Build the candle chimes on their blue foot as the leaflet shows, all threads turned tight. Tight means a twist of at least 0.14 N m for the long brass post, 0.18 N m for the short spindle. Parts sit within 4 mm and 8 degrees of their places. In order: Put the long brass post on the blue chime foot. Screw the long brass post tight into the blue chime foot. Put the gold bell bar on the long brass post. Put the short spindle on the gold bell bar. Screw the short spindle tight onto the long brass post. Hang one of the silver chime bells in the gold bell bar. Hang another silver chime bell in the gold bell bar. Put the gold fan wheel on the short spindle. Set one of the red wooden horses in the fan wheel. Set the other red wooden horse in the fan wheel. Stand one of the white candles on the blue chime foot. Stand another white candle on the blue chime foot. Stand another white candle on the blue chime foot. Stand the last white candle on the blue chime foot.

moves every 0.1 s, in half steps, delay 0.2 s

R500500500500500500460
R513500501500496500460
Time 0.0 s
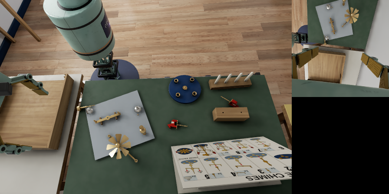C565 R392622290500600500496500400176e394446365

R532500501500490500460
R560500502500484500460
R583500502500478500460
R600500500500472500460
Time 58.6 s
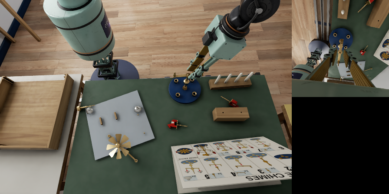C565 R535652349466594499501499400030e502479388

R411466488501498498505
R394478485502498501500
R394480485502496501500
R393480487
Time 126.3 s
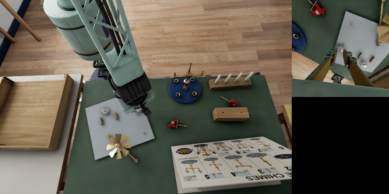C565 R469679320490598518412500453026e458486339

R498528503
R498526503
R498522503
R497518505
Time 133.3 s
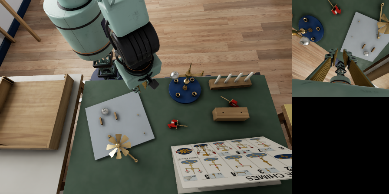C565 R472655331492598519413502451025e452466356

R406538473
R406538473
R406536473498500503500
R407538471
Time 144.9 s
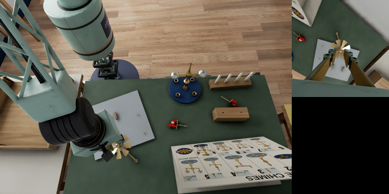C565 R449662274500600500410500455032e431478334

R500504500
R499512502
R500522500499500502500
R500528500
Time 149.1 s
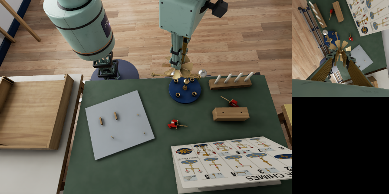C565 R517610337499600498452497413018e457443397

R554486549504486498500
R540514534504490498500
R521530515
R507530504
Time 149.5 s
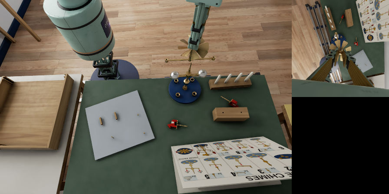C565 R530607348499600498462498408018e462443403

R501518498
hold
hold
R498506499497500498500
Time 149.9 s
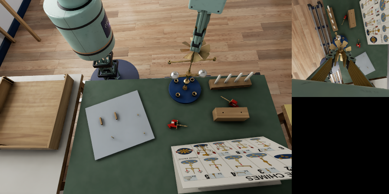C565 R531611349500600500462500408018e464445401

R497512501
R499516502497500498500
R500520500
R500528500
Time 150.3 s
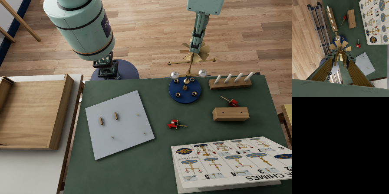C565 R530613349501600498462498408018e464445401

R500538500
R500548500
R500548500
R498542499
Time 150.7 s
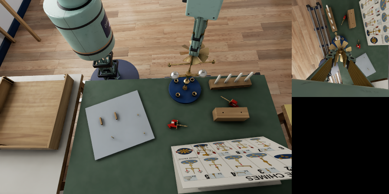C565 R531618349501600497462498408018e467447399

R498534499
R499526502
hold
hold
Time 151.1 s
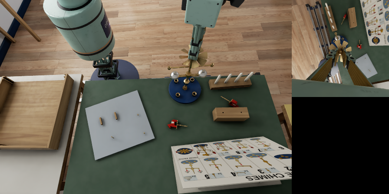C565 R530623349501600497462498408018e469448398

hold
R500518500
R500522500
R500524500
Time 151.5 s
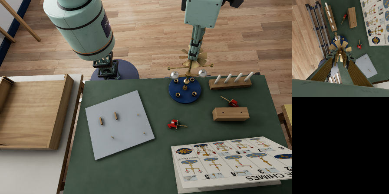C565 R530623349501600497462498408018e469449398

R500524500
R500524500
R500524500
hold
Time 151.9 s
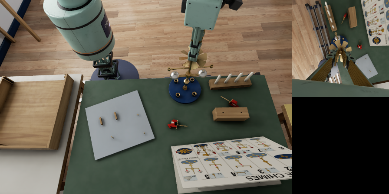C565 R530625349501600497462498408018e470450397

R500518500
hold
hold
R500514500
R500508500
R500504500
R500502500500500500510
R500500500
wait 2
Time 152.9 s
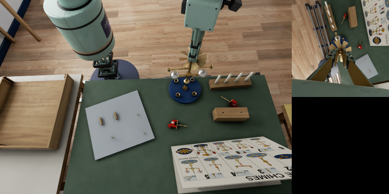C565 R530625349501600497462498408019e470450397

hold
hold
R500482500
R499460502
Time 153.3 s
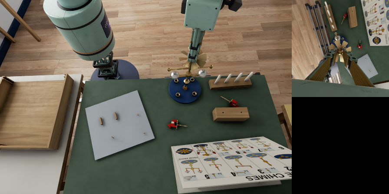C565 R530625349501600497462498408027e470450397

R502438501
R507432500502500501495
R519448493502502501500
R533476485502504501500
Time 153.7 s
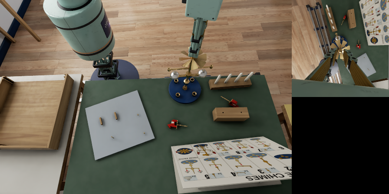C565 R531613349501600497462498408028e464445401

R547516477502506501500
R556548473502508501500
R563568470500510500500
R565576470498512499500
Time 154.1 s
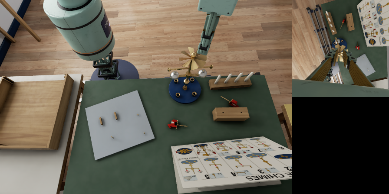C565 R540615344500600499458499409023e471450398

R565578470498510499500
R565580470499510497500
R564580469498510496500
R564580469498510496500
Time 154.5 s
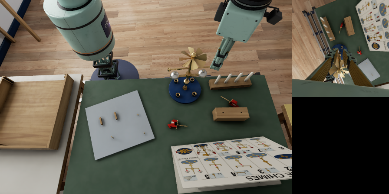C565 R554631338499600500450499413023e487465388

R565580470498512496500
R566582468498512496500
R565580470498510496500
R565580470498510496500
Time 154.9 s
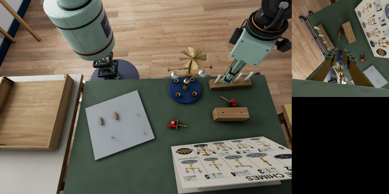C565 R568648331498600500443499418023e500482380

R564580469498510496500
R560580471499510495500
R544574478497508493500
R527566486
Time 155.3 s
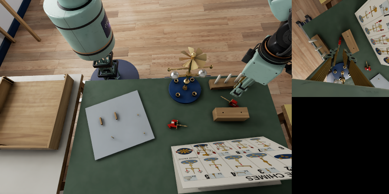C565 R582666324497600501437499422023e512502374

R513552494
R504538498498500496500
R500520500
hold
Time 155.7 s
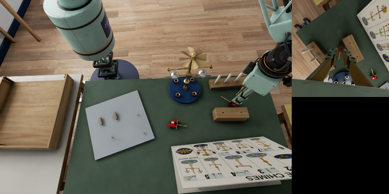C565 R586677322499600500436499423023e516511371

hold
hold
R498510499
R498522499
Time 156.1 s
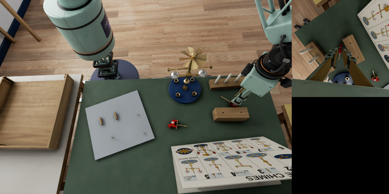C565 R586678323500600499436499423023e516511371

R500528500
R499528502
R499522502
R500518500
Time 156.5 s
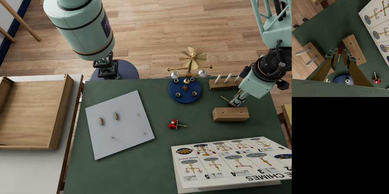C565 R585683323500600500436499423023e518515370

R500510500
R500504500
hold
R500500500500500500477
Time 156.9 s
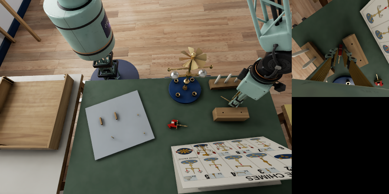C565 R585686323500600499436499423023e518516370

hold
hold
hold
hold
hold
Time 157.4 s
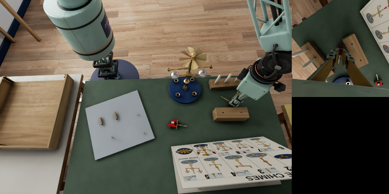C565 R585686323500600499436499423013e518516370

R500480500
R500456500
R499430502500498500500
R498422503498494499500
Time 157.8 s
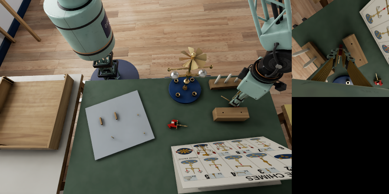C565 R585682323500600499436499423013e517513371

R494434510495482501500
R489452514493470503500
R490468517491466504500
R489476519490466505500
